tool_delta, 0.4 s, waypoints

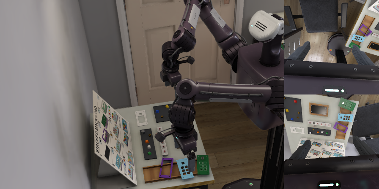R 28 1117 1322, 0 100 0, 33 0 -94, 110. L 48 1090 929, 0 100 0, -33 0 94, 110. Base. Camera 1532, -6 65 76, 100 9 0

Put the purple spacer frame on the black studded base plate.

R474522501500500464460 L463508500 B500500500
